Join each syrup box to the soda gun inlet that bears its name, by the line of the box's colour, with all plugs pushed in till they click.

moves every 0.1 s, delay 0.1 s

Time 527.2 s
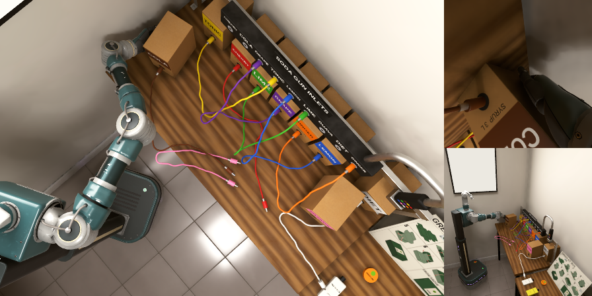C586 R457816367595529492492548587002t556604574i523620618m504623621r487619618l466608600e444757279

R520502483497510498500m503485505r501491503
R517502485497508498500i503487506r500492503
Rm503486504r499494502
Rm503486504r499495501
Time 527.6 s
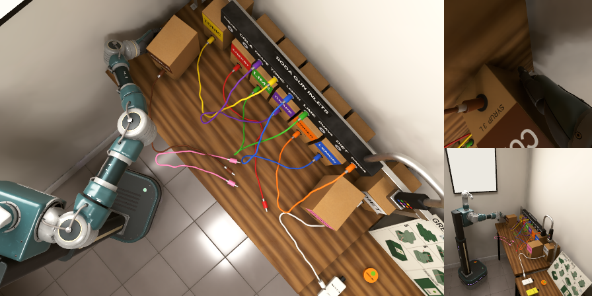C586 R460816365595530487497548588000t556604574i524617619m505621622r487616619l466608600e444757279

Rm503486504r498497500
Rm503486504
Rr499499500
Rm503486503r500501500
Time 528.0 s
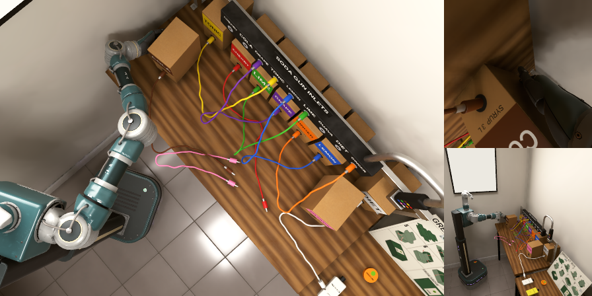C586 R461816364594529485499548588000t556604574i524615620m507618623r486614619l466608600e445757279

Rr501503499
Rm502487503r501502500
hold
R507501493
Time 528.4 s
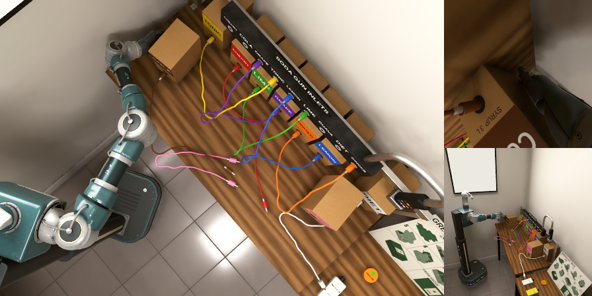C586 R462816363594529484499549587000t556604574i525613621m508615623r486616618l466608600e444757279

Rm501490503
hold
Rm501492502
hold
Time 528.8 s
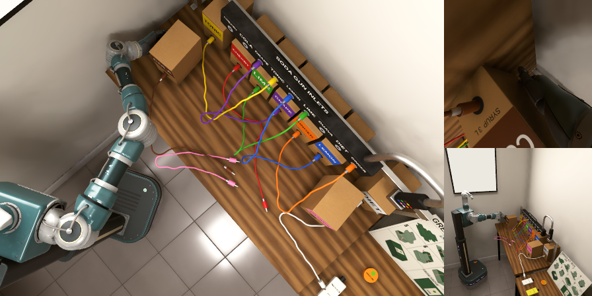C586 R462816363594529484500549587000t556604574i525611622m508613624r486616619l466608600e444757279

hold
hold
Rm500494502
hold
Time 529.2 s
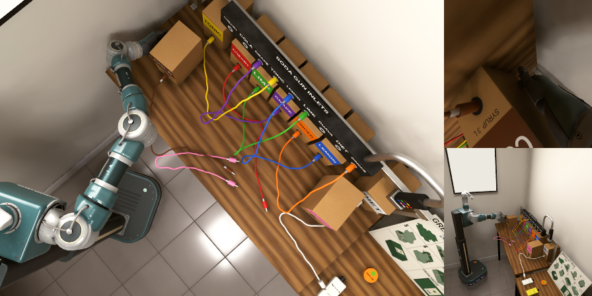C586 R463816362594529483500549587000t556604574i525609623m509611625r486616619l466608600e444757279

R503500496499502499500m500496501
hold
R502500496
hold
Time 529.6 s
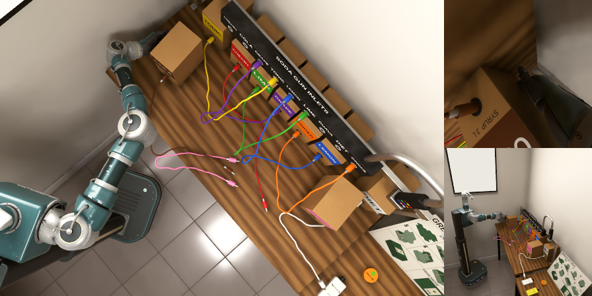C586 R463816362594529483501550587000t556604574i526608623m508610625r486616619l466608600e444757279

hold
Ri502497501
Rm500498501
hold
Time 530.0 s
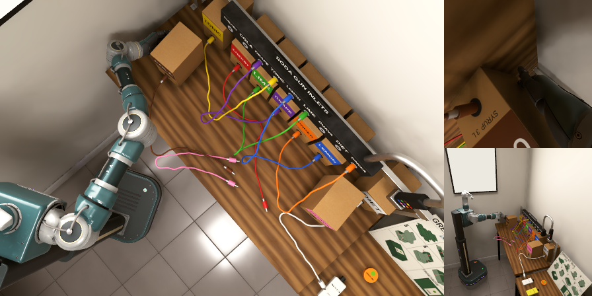C586 R463816362594528482501550587000t556604574i526608624m508610625r486616619l466608600e444757279

Ri501498501
hold
Rm500499500
R502500497
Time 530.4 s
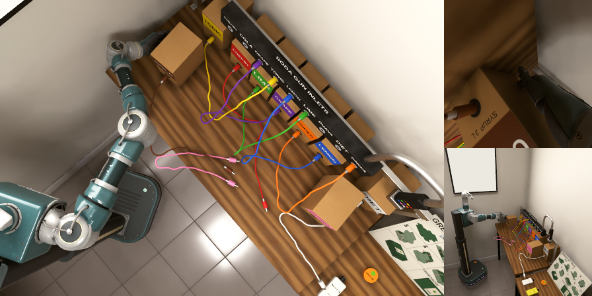C586 R463816362594528482502550587000t556604574i526607624m509609626r486616619l466608600e444757279

R505500496499502499500
R509499495499503499500
R513499493500504499500i501497501m500499500
R516499492500505499500m500499500
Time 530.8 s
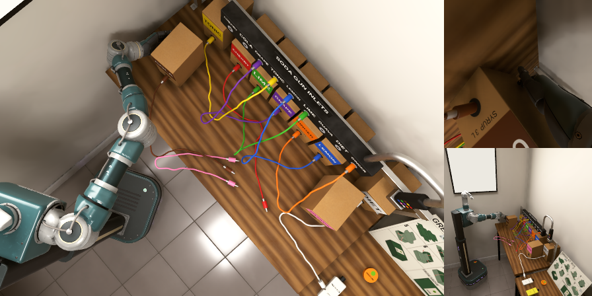C586 R464816362594528481502550587000t556604574i526608623m509610625r486616619l466608600e444758279

R518499492499505499500
R520500491499506499500i500494502e500499500
R522500490499506498500
R524500489499507498500i499492503m499496502
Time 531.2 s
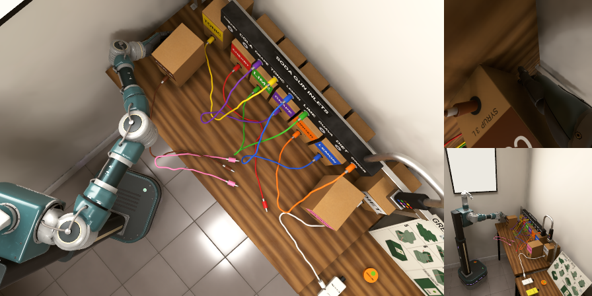C586 R466816361593530479504549587000t556604574i528612622m510613624r486616619l466608600e446757278

Ri499493503m500489503
R518501492i499493503m500489503
R511501495498504497500
R505501498498503497500
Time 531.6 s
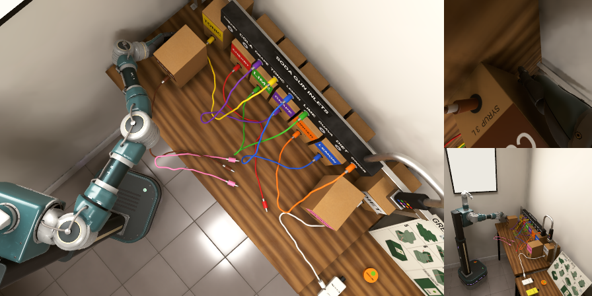C586 R469816360592531477505549587000t556604574i528612622m510613624r486616619l466608600e447756277

R500501500499502497500
R497501501499501497500m500493502
R497500500m500495501
Ri500498501m500497501
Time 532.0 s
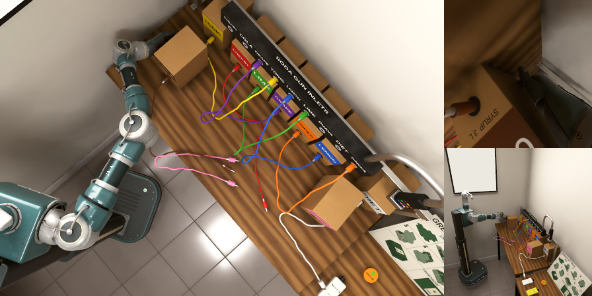C586 R469816361593529477506550587000t556604574i527608624m510608625r486616619l466608600e445757278

hold
Rm500499500
hold
Rm500499500
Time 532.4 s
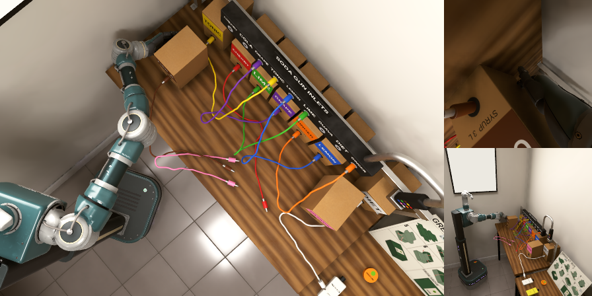C586 R468816361593528476507550586000t556604574i527607624m510607626r486616619l466608600e444758279

R499499499500500500500m500496501
R494496497
R486491494
R478482489501500500500i500499500
R472475484502499501500
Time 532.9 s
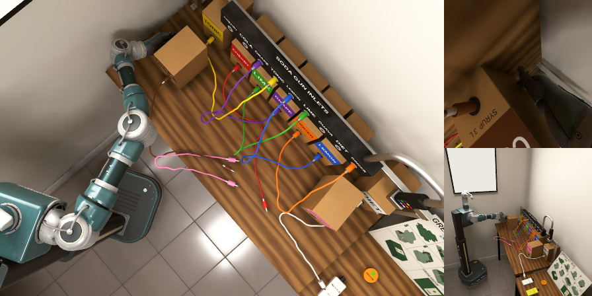C586 R465814360593528477507550586000t556604574i527606624m510603626r486616619l466608600e445755279

R469468479503498502500
R469463474505498503500e521476490
R470459471506498504500e522474488
R470458469507498505500e520475489
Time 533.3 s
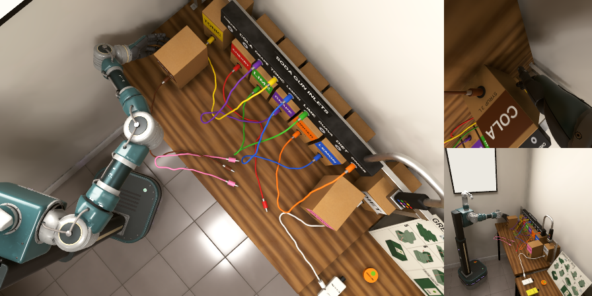C586 R453801351593532481502545589000t556604574i526601626m510603627r486615619l466608600e454746275

R473459467507498505500
R477459464507499506500
R488460460508501507500
R500465455509503508500
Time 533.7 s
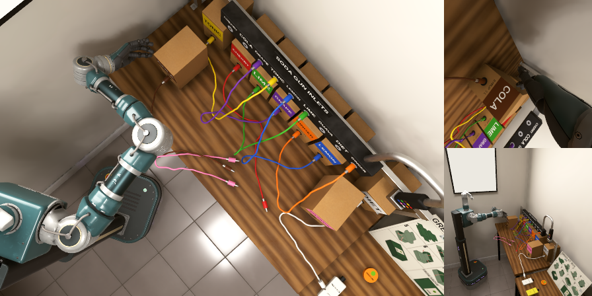C586 R444787340591540487497537593000t556604574i526601626m510603627r486615619l466608600e460740270

R513472452510504508500
R522477451510506508500e536491458
R527482452509507508500
R530485452509507507500
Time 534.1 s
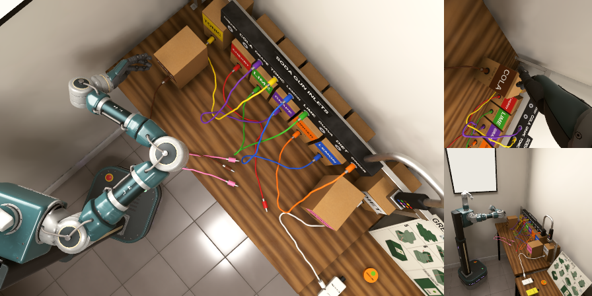C586 R448776322585552490497523597000t556604574i526601626m510603627r486615619l466608600e474736256

R531488453508508506500
R532491453507508506500
R532494454506509505500
R534497454505509504500
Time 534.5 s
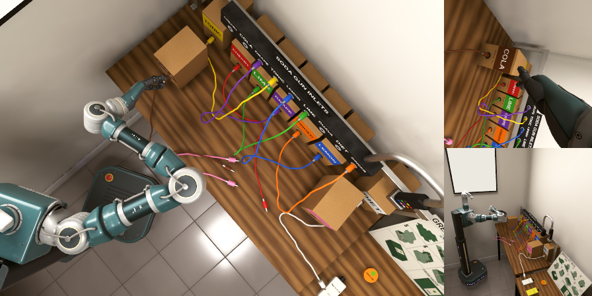C586 R462771300578562488507510599000t556604574i526601626m510603627r486615619l466608600e488736228

R534499455505510504500
R535501456505510503500
R534502457504510503500
R533502459503509502500
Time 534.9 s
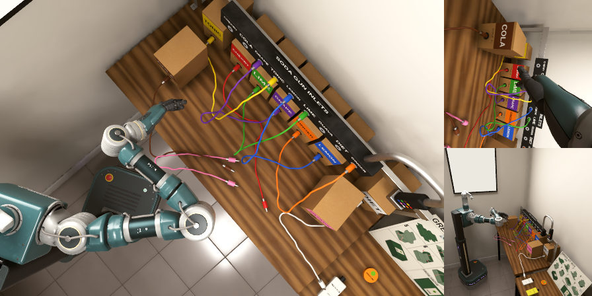C586 R474771284573566484518504598000t556604574i526601626m510603627r486615619l466608600e491739209

R528502465503508502500
R520501474503506501500
R511500484502504501500
R504500493
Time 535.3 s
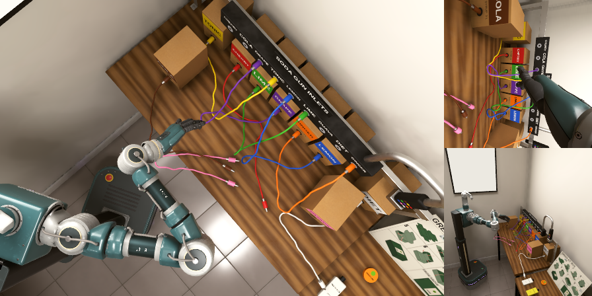C586 R486772270569569479529500596000t556604574i526601626m510603627r486615619l466608600e490741188

hold
hold
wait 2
Rt503498502i500504499m500499500
Rt519481512i497504499m498483498r500491502l500498501
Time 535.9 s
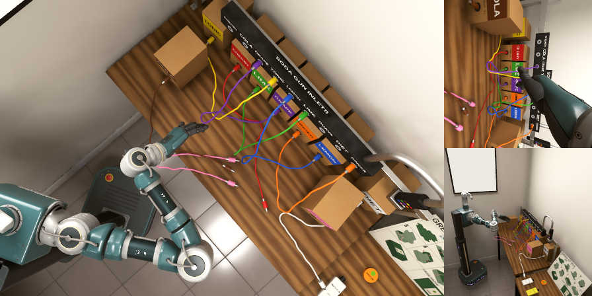C586 R487772268568570478530500595000t556604574i526601626m510603627r486615619l466608600e490741185

Rt522452530i493504499m495456484r501460501l502479508
Rt500425544i491502499m496446460r502433478l507447501
Rt456410539i492501499m499462454r503439451l512435473
Rt441428521m501485467r505467452l509456454
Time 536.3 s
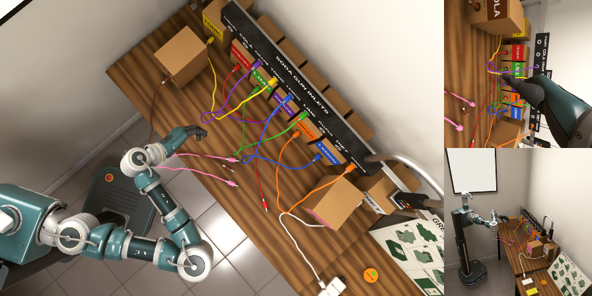C586 R487772268569570478530500595006t576561603i520605625m505559609r485573618l470583608e490741185

Rt455457503m501497486r502492470l507486461
Rm501499495l503501482
Rt493494498r500500495l501501495
R503502495500502500500t497507501i500495502
